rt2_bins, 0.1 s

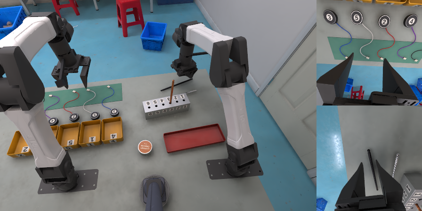R 516 -212 44, -2 1 -100, -93 -38 1, 33. L 400 296 126, 4 0 -100, 6 100 0, 75. Camera -88 -6 635, 58 -5 -81, -8 -100 0

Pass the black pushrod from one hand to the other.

0 129 128 122 127 127 128 144 128 128 128 128 128 128 0
